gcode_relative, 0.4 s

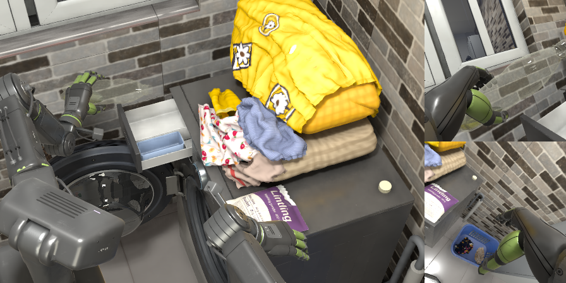R 427 6 264, 0 0 -100, 100 0 0, 96, tips 15 -12 123, 21 106 124, 4 106 125, -13 107 122, -28 104 102. L 297 755 62, 64 50 -58, -21 -62 -76, 63, tips 16 -9 124, 21 -88 125, 4 -88 125, -13 -88 121, -27 -89 109. Camera 35 -578 1483, 26 57 -78, 91 -41 0

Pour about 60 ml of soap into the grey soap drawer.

T2 G91 G1 X-9.0 Y27.4 Z-10.8 A7.2 B8.9 C-0.2 S48.9
T2 M100 (index) -1.1 0.3 0.0
T2 M100 (ring) 0.3 0.9 0.0
